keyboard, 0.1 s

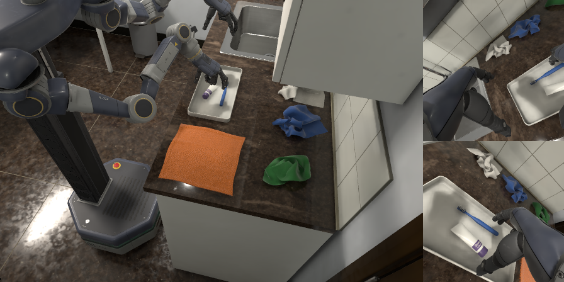R 20 774 903, -1 100 0, 98 1 -20, 96, tips 15 -10 124, 24 103 125, 6 104 125, -9 40 66, -21 39 60. L 53 647 1079, 0 100 0, -97 0 23, 96, tips 15 12 123, 23 -106 124, 6 -106 125, -10 -40 66, -21 -39 60. Base. Camera 1761, 3 79 62, 100 -3 0

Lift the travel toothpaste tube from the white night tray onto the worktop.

R> w1 e1 x6 thumb 0 3 1 index 0 -1 1 middle 0 3 0 ring 0 1 -1 little 0 0 -1
